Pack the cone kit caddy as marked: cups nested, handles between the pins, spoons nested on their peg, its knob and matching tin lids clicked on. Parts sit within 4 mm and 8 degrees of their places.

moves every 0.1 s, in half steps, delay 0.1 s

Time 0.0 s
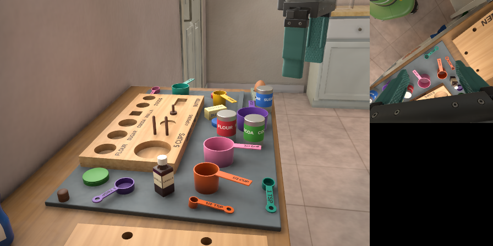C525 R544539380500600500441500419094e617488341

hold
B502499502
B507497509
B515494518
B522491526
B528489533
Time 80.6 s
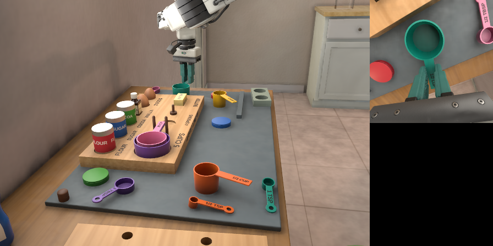C525 R497597554500600500411500545018e505521474

R498456490e483478486
R494436472500498500500e473472465
R491426449500496500500e467472443
R487434427500494500500e468480421
R484450410499494499500e473486410
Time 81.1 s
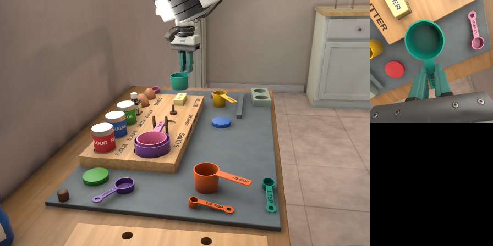C525 R495582544499600501410499543018e498515461

R483466400499494499500e480494403
R481474396499492499500e487498398
R483478394499492499500e494498397
R483480394499492499500e501496398
R483482394500494500500e507494398
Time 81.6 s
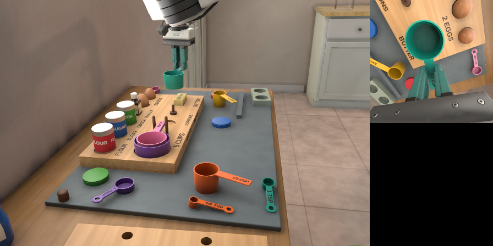C525 R490575514500600500407500536018e495514434

R480484394500494500500
R481484393499492499500
R483486394499492499500
R481488396500492500500
R480488394499492501500e534486407
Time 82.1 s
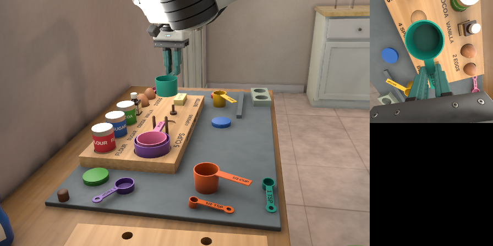C525 R485571489500600501405500530018e501513407

R481492393497492500500e537480410
R483498394499494499500
R481506396500494500500
R481514396500492500500
R483526400500492500500
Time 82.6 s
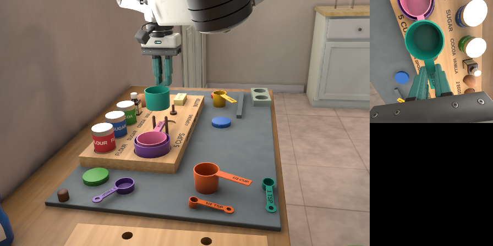C525 R479572458500600500403500523018e513511385

R484534410499494499500
R488532432499496499500e535504467
R492524456499496501500e524502478
R495512479e511498488
R500504494500500500500
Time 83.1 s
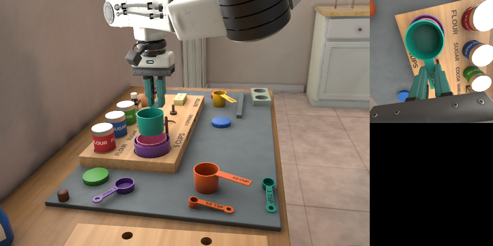C525 R477579445500600500402500520018e522512376

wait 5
R501498501
hold
hold
hold
R500512497
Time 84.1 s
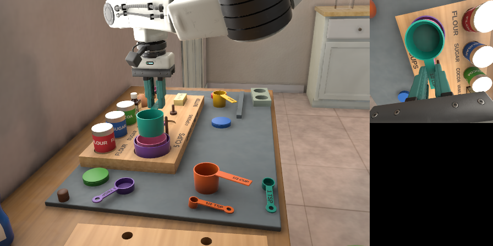C525 R477579445500600500402500520018e522512376

R501522496
R500524497503500500500
R499524499
R500534497
R500544500
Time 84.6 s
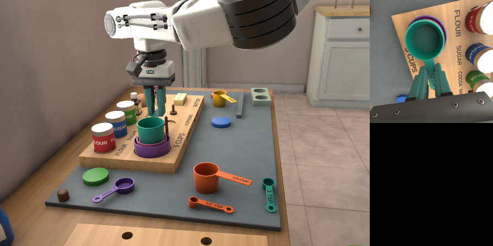C525 R477586444500600501402500520018e524516376

R501540501
R500532500499500501510
R500518500500500500508
hold
hold
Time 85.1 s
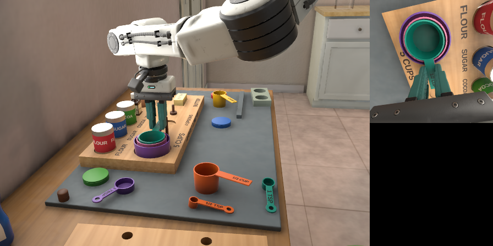C525 R477593444500600501402500520018e525520378

hold
hold
hold
hold
R500476500
R504454496500498500509
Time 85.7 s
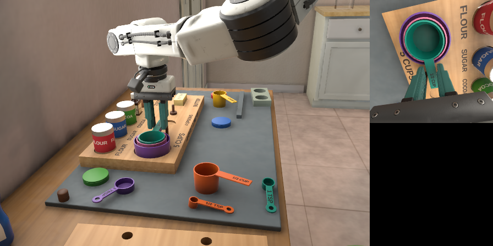C525 R477591444500600501402500520026e525519378

R518450478499488501500
R533462460500474500500
R542476446500464500500
R546488441499462499500e563496455
R547496440499462499500e569500458
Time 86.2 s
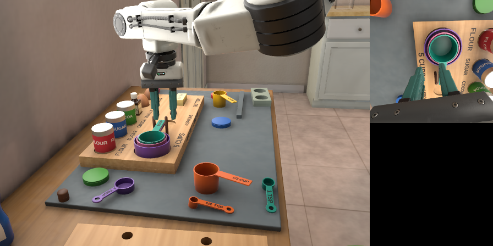C525 R485583434500600501400500497035e535516368

R548500438500460500500e574502461
R548502438500460500500
R548502438499460499500
R548506438499460499500
R548508438500462500500
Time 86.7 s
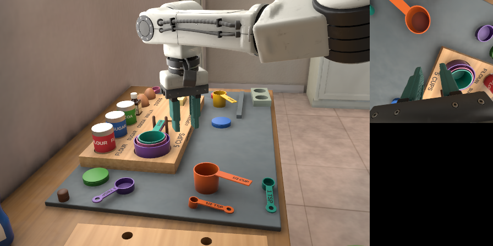C525 R498583417500600500408500461035e556517359

R548510438500462500500
R548512438500460497500
R547516440500460497500
R547520440500462500500
R547524440500462500500
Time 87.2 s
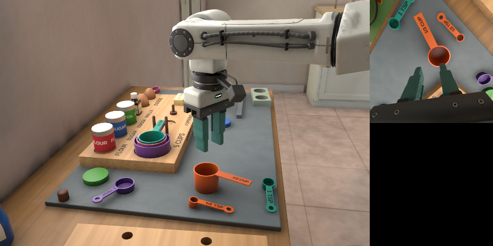C525 R510587401500600500428500431035e580519356

R544524443500464500500
R535522456499472499500
R525516471499480499500
R511508486
R503502494500496500500
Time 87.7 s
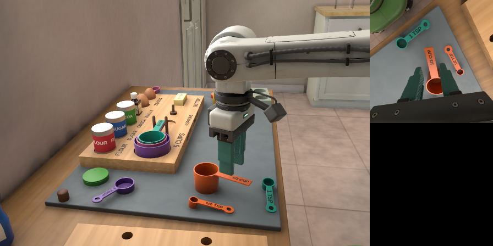C525 R518592390500600500445500416035e593521357

hold
hold
hold
R500512500500502500500
R500522500
R500526500
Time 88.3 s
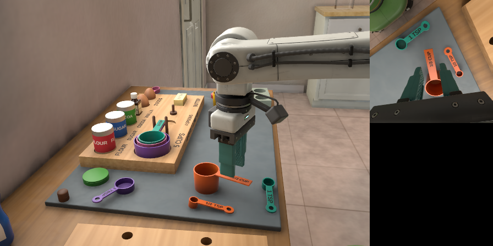C525 R518594390500600500445500416035e593522358

R500522500
R500512500
R500504500
hold
R500500500499500501480
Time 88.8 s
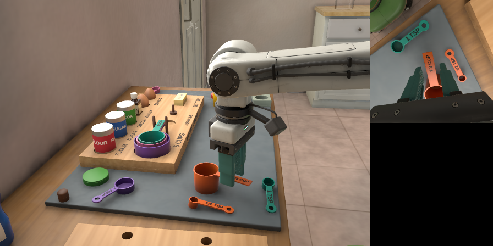C525 R518598390500600500445500416035e593523359

hold
hold
hold
hold
hold
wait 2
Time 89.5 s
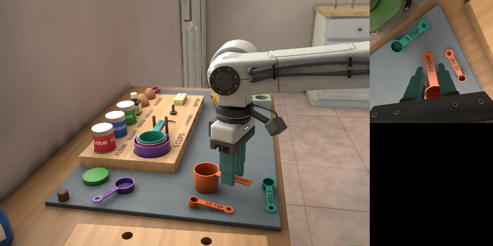C525 R518598390500600500445500416020e593523359

hold
hold
R499490504500498500500
R494476509500492500500
R486468517500484500500
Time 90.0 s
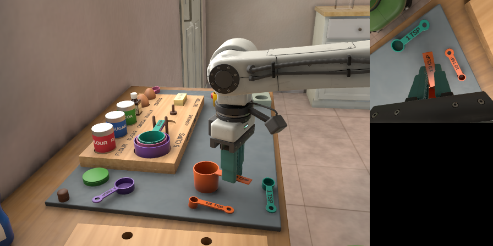C525 R518595391500600500447500415018e593523358

R479466527500472500500
R474466536500464500500
R472468537500462500500
R471472539500462500500
R472472537500462500500
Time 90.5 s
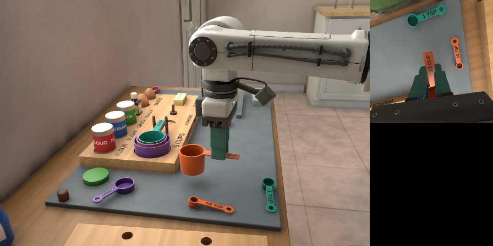C525 R511587400500600500476500403017e584528360

R472474537500462500500
R472476537500462500500
R471478539500462500500e451508508
R471480539500462500500e443484495
R471480536500462500500e439470488
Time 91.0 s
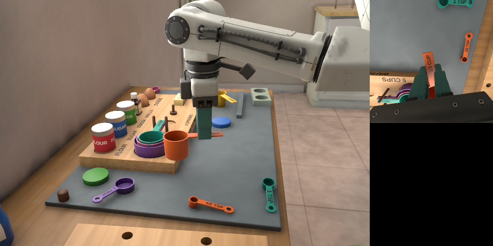C525 R504581410500600499511499401017e571531363

R471480536500460500500e443484498
R472482537501460501500e448492505
R472484537501462501500e448488505
R472484537500462500500e445482505
R471484539500462500500e444480507
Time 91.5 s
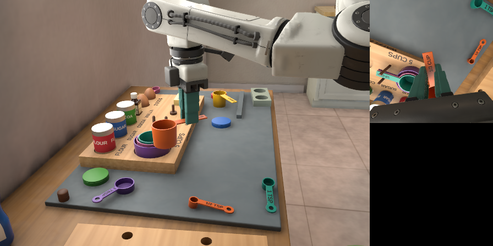C525 R496576420500600500545500411017e556526363

R472486537501462501500e449490515
R472492537501462501500e455502521
R472498537500460500500e452494518
R472500537500460500500e452494521
R472502537500462500500e459506525
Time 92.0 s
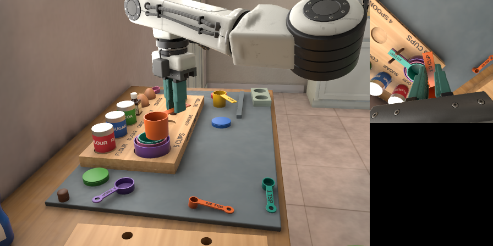C525 R489574430500600500574500432017e543524368

R472504537501462501500
R472506537501462501500
R472506537500462500500e459500528
R472508537500462500500e455486523
R472508534499462501500e464496526
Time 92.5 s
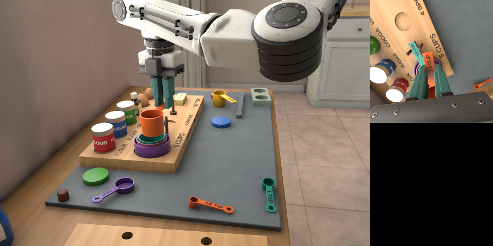C525 R480577441500600500594500465017e533526376

R476508530499468501500e475512529
R483508523500478500500e483512523
R492506514501486501500
R496500507
hold
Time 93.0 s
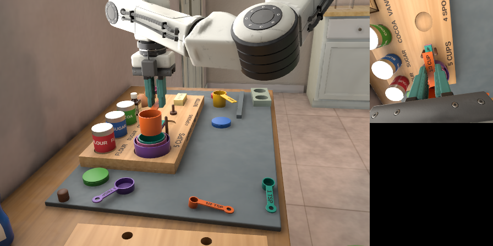C525 R477578445500600500598500480017e529528380

hold
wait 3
R500500497
hold
hold
hold
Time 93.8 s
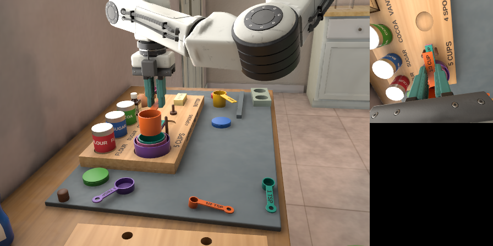C525 R477578445499600500598501480017e529528380

R500510500
R500520500
R500524500
R501524501
R501534501
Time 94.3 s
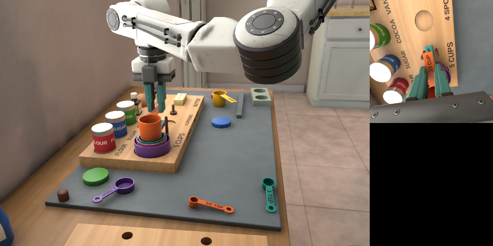C525 R477583445500600500598500480017e530530381

R500544500
R500540500e506512506
R500532500500498500508e503506503
R500516500e500504503
hold
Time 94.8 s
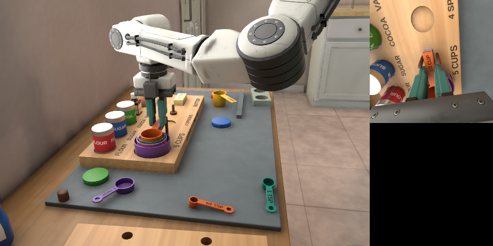C525 R477592445500600500598500481017e532533382

hold
hold
hold
hold
hold
R500476500
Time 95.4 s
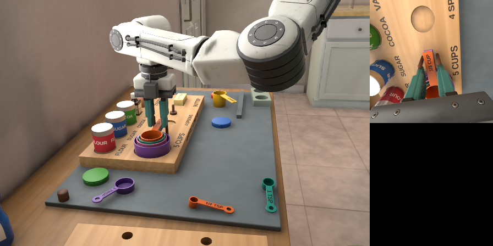C525 R477591445500600500598500481025e532533382

R501454501500502500509
R509446508500512500500
R517454520499524499500
R524470526499532499500
R527488532501538499500e484486502
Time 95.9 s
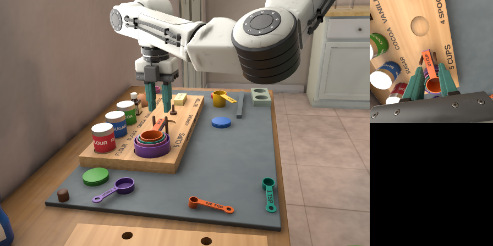C525 R481581449500600500593500463034e528529381

R529498533501540499500e486488503
R529498533500540500500
R529498533500540500500
R530500532500540500500
R529500533500540500500
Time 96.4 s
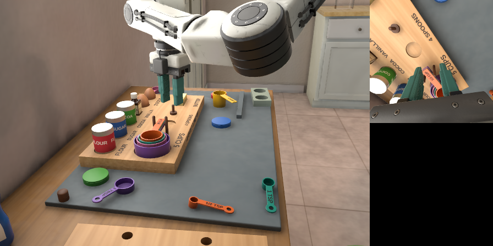C525 R489580458500600500573500431034e525527383

R530500535500540500500
R529500533500540500500e480490512
R529500533500540500500e479488513
R529502533500540500500e479490516
R529502533501540499500e480494517
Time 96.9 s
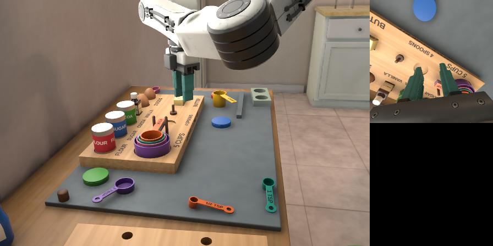C525 R496581467500600500543500410034e520525387

R529502531500540500500e479494519
R530504532500538500500e479494522
R529504533500538500500
R529504533500540500500
R529504533500540500500
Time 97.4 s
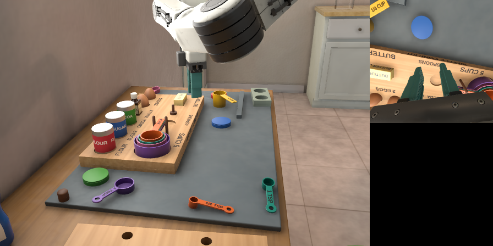C525 R504582476500600500507500400034e514523393

R529504533500540500500
R529506533500540500500
R529506533500540500500
R529506533500540500500
R529508533500540500500e477492533
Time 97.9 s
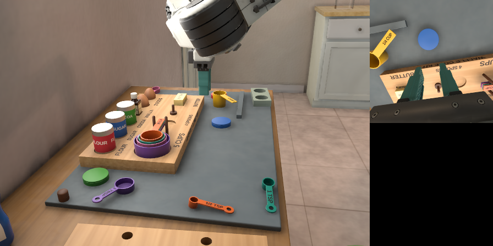C525 R511583484500600500474500403034e508523401

R530508532501540499500e478492537
R530508532500540500500e479494536
R529510533500540500500e481498540
R529512533500540500500e482498541
R529512533500538500500
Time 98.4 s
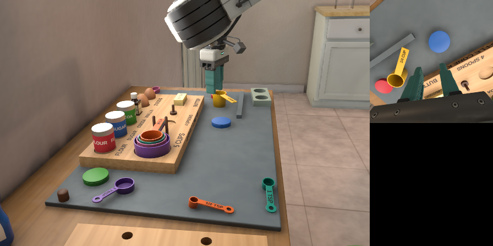C525 R519586492500600500440500420034e503521411

R529512533500538500500
R529514533500540500500
R530514532501540499500
R529514531501538499500
R526514531500536500500
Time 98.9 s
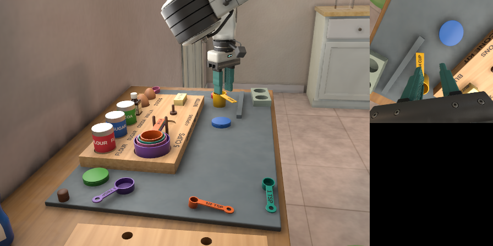C525 R527590501500600500416500446034e500522423

R520512525500530500500
R514508517500520500500
R507504507500510500500
hold
hold
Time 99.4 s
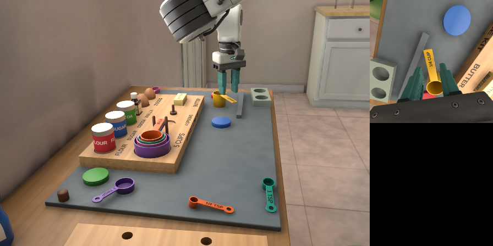C525 R530592505500600500408500460034e499522429

hold
R501512501e500500503
R501524501e501504504
R500526500
R500520500
R500512500
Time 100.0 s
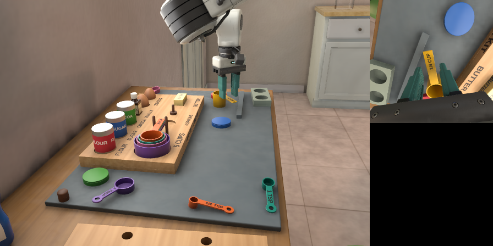C525 R530597505500600500408500460034e500523429

hold
R500500500
R500500500500500500480
hold
hold
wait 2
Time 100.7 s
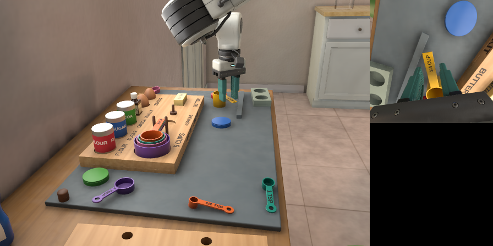C525 R530598505500600500408500460026e500524429

hold
R500496500
R496480496500494500500
R491464489500488500500
R484454479500478500500
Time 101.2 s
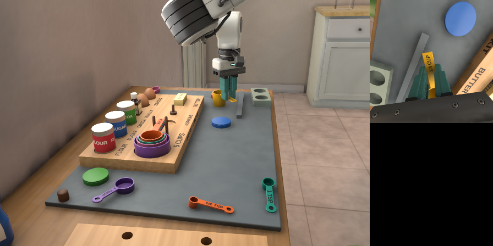C525 R529595504500600500409500458018e499522428

R478450473500468500500
R474456469500462500500
R473466468500462500500
R473474468500462500500
R471478469500460500500e509492459
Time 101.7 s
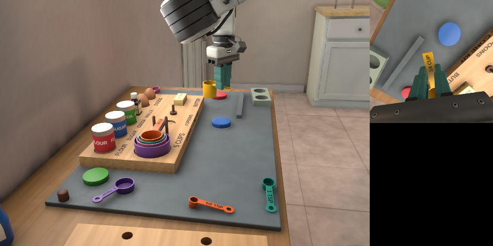C525 R523584497500600500426500432018e501520416

R473480468500460500500
R473482468499462501500
R473482468500462500500
R473482468500462500500
R473482468500462500500
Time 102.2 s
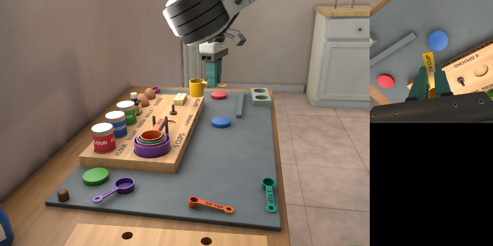C525 R515579487500600500458500409018e505519405

R473484468500462500500
R473484468500462500500
R473484468499462501500e512494470
R473486468499462501500
R473486468500462500500
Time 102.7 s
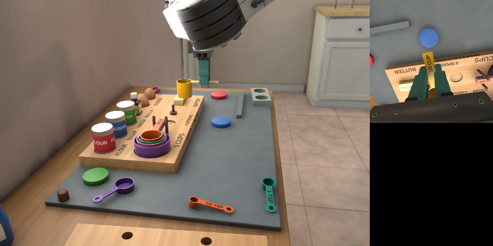C525 R507575479500600500493500400018e509519396

R473486468500460500500
R473486468500462500500
R471488469500462500500
R473488468500462500500
R473490468500462500500e515496479
